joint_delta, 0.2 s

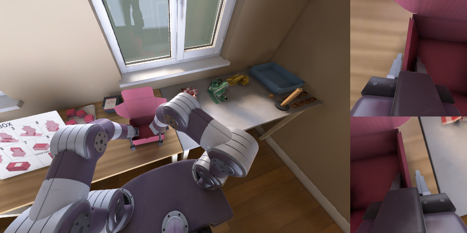R joints -30 -1 71 87 -81 22 112, 423 -78 818, 46 -17 -87, -13 -98 12, 36. L joints -16 -8 80 81 -91 10 95, 449 121 819, 48 5 -88, -12 -98 -12, 36. Torso joints 644. Base. Camera 11 -24 1510, 55 -20 -81, -33 -94 0

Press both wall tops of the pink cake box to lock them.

R500500501499500501500499 L500501502498499501500499 B500500500
